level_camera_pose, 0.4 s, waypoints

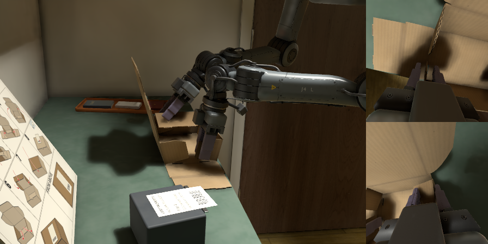R -46 363 1113, -64 74 -22, -23 9 97, 40. L 63 407 924, -20 98 -4, -23 0 97, 32. Base. Camera 1242, 1 33 94, 100 -2 0
R489591528436574478477509597040 L516602481480598496477500597032 B500500500

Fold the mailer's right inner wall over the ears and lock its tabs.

L512601480459591491478499597032
